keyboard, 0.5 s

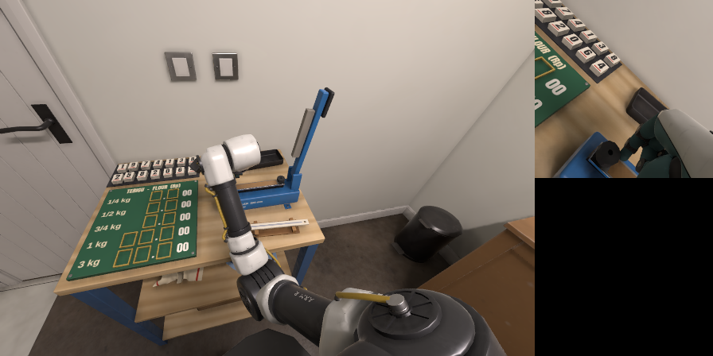R -98 453 461, 0 100 0, -40 0 92, 18, tips 16 24 124, 15 70 125, 7 43 74, -10 41 66, -21 39 59. Base. Head -35 37. Camera 555, 4 67 74, 100 -5 0

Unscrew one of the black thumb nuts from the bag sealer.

> a42 w6 x1 index 1 -3 0
